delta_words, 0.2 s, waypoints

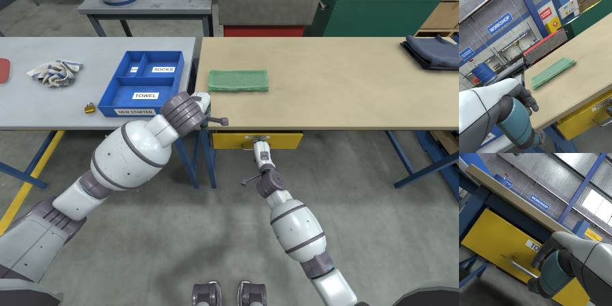R 133 761 490, 0 80 60, 0 -60 80, 25, tips 21 35 153, 30 80 155, 6 81 154. L -91 526 473, 0 98 20, 1 20 -98, 44, tips 22 -26 153, 30 -91 155, 6 -90 155. Base. Head 0 58. Camera 1439, 0 85 53, 100 0 0

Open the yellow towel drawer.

R right 1 down 12 away 8 tipaway 0 close 1t500500500m500500500 L right 0 open 1t500500500i499500500m500500500 B500500500 E501500
